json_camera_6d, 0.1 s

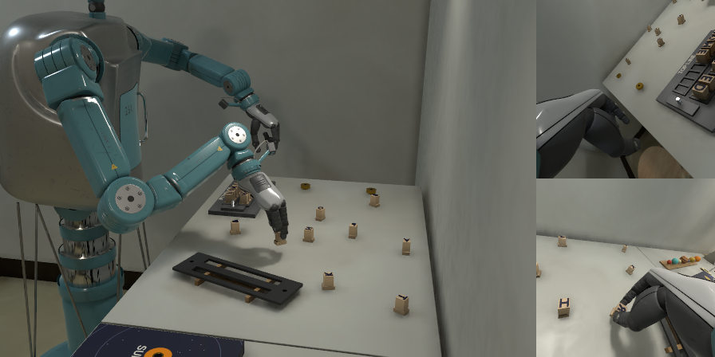R 26 115 1245, 25 88 41, 42 29 -86, 4, tips 15 32 124, 16 58 125, 6 44 70. L -7 -89 1757, 0 95 32, -91 -13 39, 19, tips 15 -23 124, 15 -71 126, 6 -43 74. Base. Camera 564, 0 -95 -32
{"right": {"position": [0.026, 0.115, 1.245], "rotation": [0.875, -0.383, 0.296, 0.417, 0.285, -0.863], "gripper": 0.004, "thumb": [0.015, 0.032, 0.124], "index": [0.016, 0.058, 0.125], "middle": [0.006, 0.044, 0.070]}, "left": {"position": [-0.007, -0.089, 1.757], "rotation": [-0.407, 0.293, -0.865, -0.913, -0.129, 0.387], "gripper": 0.019, "thumb": [0.015, -0.023, 0.124], "index": [0.015, -0.071, 0.126], "middle": [0.006, -0.043, 0.074]}, "base": [0.000, 0.000, 0.000]}

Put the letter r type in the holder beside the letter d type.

{"right": {"position": [0.022, 0.083, 1.266], "rotation": [0.772, -0.447, 0.452, 0.589, 0.237, -0.772], "gripper": 0.000, "thumb": [0.016, 0.045, 0.120], "index": [0.018, 0.046, 0.121], "middle": [0.006, 0.044, 0.068]}, "left": {"position": [-0.007, -0.089, 1.757], "rotation": [-0.407, 0.293, -0.865, -0.913, -0.128, 0.387], "gripper": 0.019, "thumb": [0.015, -0.022, 0.124], "index": [0.015, -0.070, 0.126], "middle": [0.006, -0.043, 0.074]}, "base": [0.000, 0.000, 0.000]}
